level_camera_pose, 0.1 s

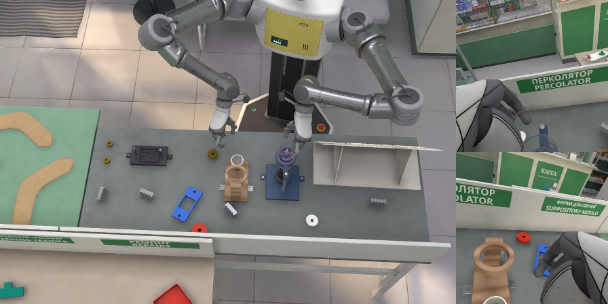R -44 1815 976, 26 95 -18, -59 0 -81, 34, tips 14 16 125, 16 85 126, 7 47 80, -11 43 71. L 180 1710 894, -35 93 -10, -26 1 97, 37, tips 13 -14 127, 16 -88 129, 7 -47 79, -11 -43 71. Base. Camera 2812, -2 89 45, 100 2 0
R489954494526595482441500419034t500500500i500500500m500500500r500500500 L545928473465593490474501597037t500500500i500500500m500500500r500500500 B500500500

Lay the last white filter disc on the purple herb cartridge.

Rr500500499 L551925470465593491477501597038t500500501
